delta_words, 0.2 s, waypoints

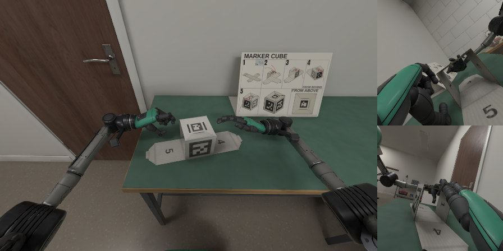R 169 414 360, -78 56 -27, -62 -74 25, 18, tips 56 104 74, 27 143 97, 4 130 119, -15 126 113, -36 116 93. L -71 390 393, 78 62 10, -61 79 -9, 28, tips 17 -18 106, 16 -77 108, 6 -44 75, -10 -40 67, -21 -39 60. Base. Head 0 34. Camera 1258, 0 69 72, 100 0 0

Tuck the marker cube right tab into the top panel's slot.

R left 4 up 12 away 3 tipnear 9 cw 3 tipleft 1 open 1t500500500i500500500m500500500r500501500l500501500 L right 1 up 1 near 9 ccw 3 close 1t500500500i500500500m499500500r500499500l499501501 B500500500 E500500
